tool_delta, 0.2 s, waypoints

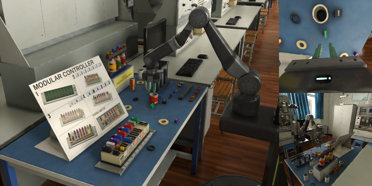R 67 764 1726, -1 100 -1, 96 0 -29, 24. Base. Camera 886, 0 41 91, 100 1 0

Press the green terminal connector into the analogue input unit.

R516499537500501507500 B500500500
